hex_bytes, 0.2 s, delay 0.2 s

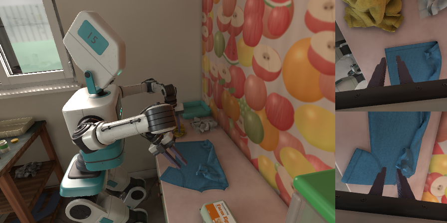R 20 636 743, 60 79 -13, 79 -61 -8, 28. L 4 603 1000, 9 100 0, 100 -9 1, 28. Base. Camera 701, -3 43 90, 100 8 0

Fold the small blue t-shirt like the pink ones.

7AB74876E99D865750C788097E48398438077E7C7D800800800
